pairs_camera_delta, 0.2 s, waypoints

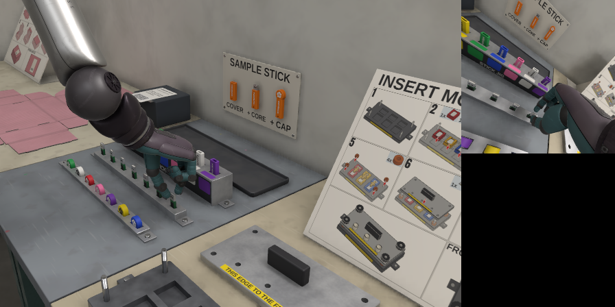R -103 64 799, 3 90 44, 83 -27 49, 2, tips 15 35 124, 16 59 126, 6 44 75, -10 40 66, -22 39 59. Base. Camera 447, 1 -91 -42

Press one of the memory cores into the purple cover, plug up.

position x=+0 y=+7 z=+3 rotation rx=+0.0 ry=+0.0 rz=+0.0 grip=-2 thumb thumb_x=+0 thumb_y=+5 thumb_z=+0 index index_x=+1 index_y=-7 index_z=-1 middle middle_x=+0 middle_y=+0 middle_z=+0 ring ring_x=+0 ring_y=+0 ring_z=+1 little little_x=+0 little_y=+0 little_z=+0 | base forward=+0 left=+0 turn_left=+0.0
